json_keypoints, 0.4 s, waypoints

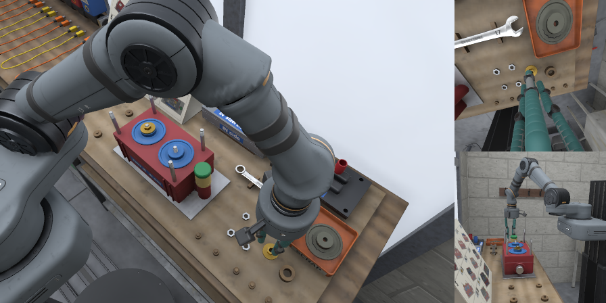R 395 -305 930, 0 0 -100, 46 -89 0, 29. Base. Camera 155 -365 1560, 46 37 -81, 65 -76 2
{"arm": {"points": [395.0, -305.7, 1049.7, 383.6, -283.6, 929.8, 406.3, -327.3, 929.7]}, "base": [0.0, 0.0, 0.000]}

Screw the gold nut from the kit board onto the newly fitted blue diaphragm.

{"arm": {"points": [394.9, -311.6, 1029.9, 384.1, -290.7, 909.7, 406.7, -334.4, 910.1]}, "base": [0.1, 0.0, 0.000]}
